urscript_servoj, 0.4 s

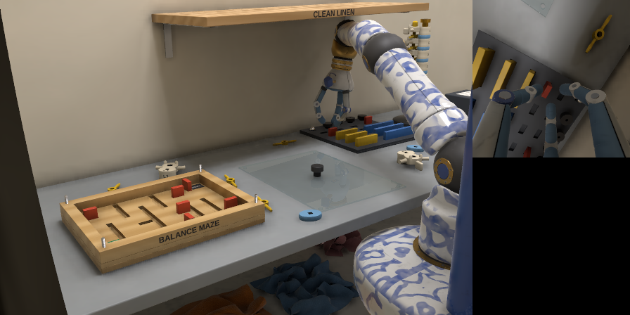R joints 13 55 -30 41 33 92 -30, 633 -197 57, 3 18 -98, 100 -4 2, 32, tips 0 -24 146, 21 12 146, -21 12 146. Torso joints 375. Base. Camera -455 802 433, 81 -50 -32, -53 -85 -3
servoj([0.2254, 0.9567, -0.5153, 0.7203, 0.5844, 1.6044, -0.5197])
rq_move(197)
set_thumb([0.000, -0.024, 0.146])
set_index([0.021, 0.012, 0.146])
set_middle([-0.021, 0.012, 0.146])
set_torso([0.375])
set_base([0.000, 0.000, 0.0000])

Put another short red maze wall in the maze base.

servoj([0.1608, 0.9479, -0.5561, 0.7825, 0.5227, 1.5338, -0.5101])
rq_move(201)
set_thumb([0.000, -0.022, 0.146])
set_index([0.019, 0.011, 0.146])
set_middle([-0.019, 0.012, 0.146])
